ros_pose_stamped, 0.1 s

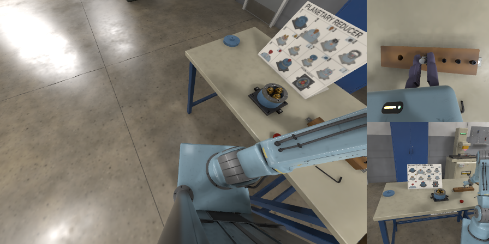R 194 -527 931, 48 -48 -74, -72 -70 -1, 13. Camera 2 188 1429, 43 3 -90, 6 -100 0
pose: {position: {x: 0.1944, y: -0.5265, z: 0.9314}, orientation: {x: 0.857, y: -0.365, z: 0.336, w: 0.138}}
gripper: {position: 0.0129}

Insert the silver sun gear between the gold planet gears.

pose: {position: {x: 0.1944, y: -0.5265, z: 0.9404}, orientation: {x: 0.857, y: -0.365, z: 0.336, w: 0.139}}
gripper: {position: 0.0000}
